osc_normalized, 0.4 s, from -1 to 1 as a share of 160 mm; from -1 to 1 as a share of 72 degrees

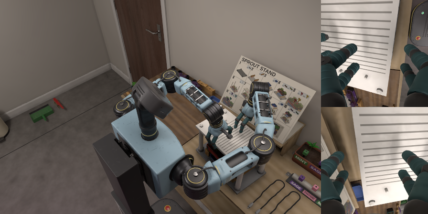R 541 -107 271, -17 3 -98, -98 10 17, 91, tips 19 -56 131, 19 51 131, -19 51 132, -19 -56 131. L 384 -83 284, 28 -3 -96, -95 10 -28, 74, tips 19 55 131, 19 -35 131, -19 -35 131, -19 55 131. Base. Camera -233 -557 1254, 38 60 -70, 78 -61 -10

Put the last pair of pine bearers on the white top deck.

[0.013, 0.005, 0.085, 0.000, 0.000, 0.000, -0.64, 0.000, 0.000, 0.000, 0.000, 0.000, 0.000, 0.000, 0.000, 0.000, 0.000, 0.000, 0.000, 0.005, 0.559, 0.027, -0.001, -0.015, 0.016, 0.07, 0.000, -0.113, 0.001, 0.000, 0.031, -0.001, 0.000, 0.033, -0.001, 0.000, -0.114, 0.002, 0.000, 0.000, 0.000]
